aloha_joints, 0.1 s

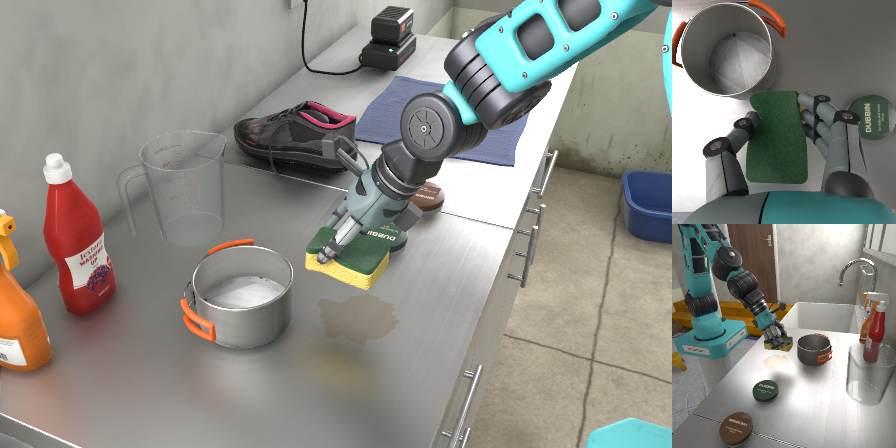R joints 27 21 124 -14 4 68, 488 -149 108, 54 1 -84, 0 -100 0, 42, tips 0 -33 122, 19 21 124, 0 24 124, -19 24 123. Camera 213 484 619, 33 -75 -58, -92 -40 0
[0.463, 0.371, 2.169, -0.251, 0.075, 1.191, 0.40, 0.000, -0.033, 0.122, 0.019, 0.021, 0.124, 0.000, 0.024, 0.124, -0.019, 0.024, 0.123]

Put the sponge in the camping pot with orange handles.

[0.328, 0.351, 2.098, -0.146, 0.131, 1.369, 0.25, 0.000, -0.027, 0.122, 0.019, 0.019, 0.123, 0.000, 0.020, 0.123, -0.019, 0.020, 0.123]
